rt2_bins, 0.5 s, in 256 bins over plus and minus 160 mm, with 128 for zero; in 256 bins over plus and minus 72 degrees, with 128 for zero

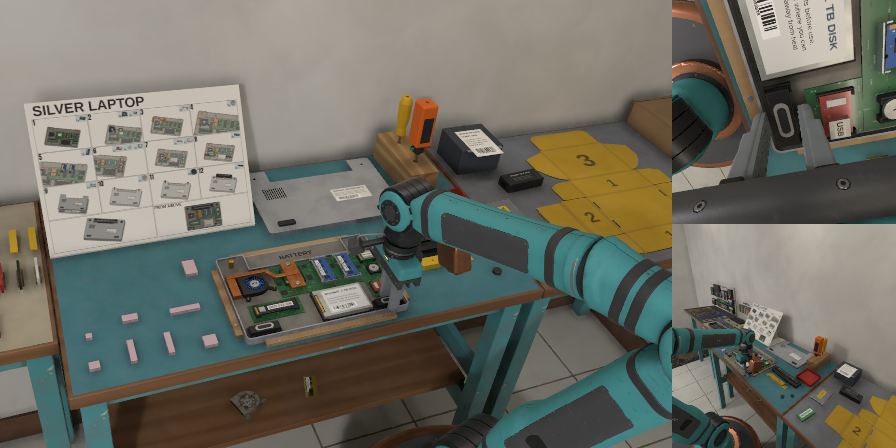R 346 44 29, 0 0 -100, 99 -14 0, 27. Camera -431 733 994, 65 -45 -62, -50 -86 11

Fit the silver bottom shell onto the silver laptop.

0 133 126 154 128 128 131 200
